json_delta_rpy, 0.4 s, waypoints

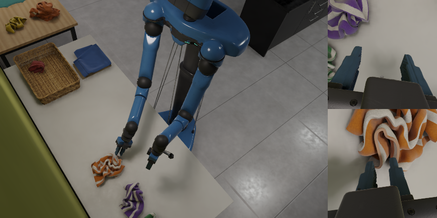R 648 55 867, 55 2 -83, 72 -51 47, 23. L 592 290 1006, 27 -5 -96, -92 -33 -24, 64. Base. Camera 1088 695 2554, -45 -33 -83, -68 73 8

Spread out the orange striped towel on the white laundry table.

{"right": {"position": {"x": 0.5, "y": 9.6, "z": -4.1}, "rotation": {"roll": -0.4, "pitch": -0.9, "yaw": -0.6}}, "left": {"position": {"x": -4.5, "y": 7.8, "z": 4.6}, "rotation": {"roll": -0.6, "pitch": 0.0, "yaw": 1.7}}, "base": {"forward": 0.0, "left": -0.1, "turn_left": 0.0}}
